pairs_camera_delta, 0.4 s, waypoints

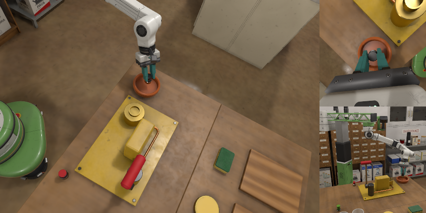R -48 -136 997, 3 76 64, -87 34 -36, 26. Camera 897, 18 -46 -87

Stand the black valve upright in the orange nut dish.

position x=-3 y=+7 z=+13 grip=-26
